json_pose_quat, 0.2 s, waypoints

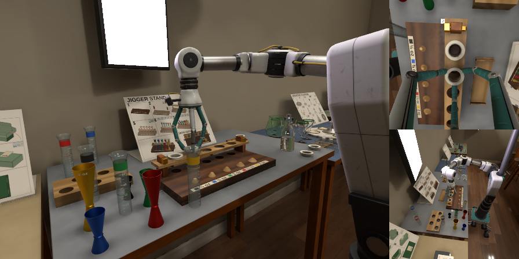R 497 171 93, 0 0 -100, 94 -34 -1, 42, tips 0 -26 199, 25 14 199, -24 15 199. Base. Camera -118 486 308, 86 -46 -21, -48 -88 -3
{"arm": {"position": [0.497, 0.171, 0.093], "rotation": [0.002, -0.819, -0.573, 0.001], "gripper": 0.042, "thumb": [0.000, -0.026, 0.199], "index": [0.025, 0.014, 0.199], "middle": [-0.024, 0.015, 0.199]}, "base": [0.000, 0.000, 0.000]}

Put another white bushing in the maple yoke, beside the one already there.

{"arm": {"position": [0.495, 0.172, 0.091], "rotation": [0.001, -0.819, -0.574, -0.001], "gripper": 0.028, "thumb": [0.000, -0.008, 0.194], "index": [-0.001, 0.000, 0.190], "middle": [0.002, 0.001, 0.190]}, "base": [-0.001, 0.000, 0.000]}
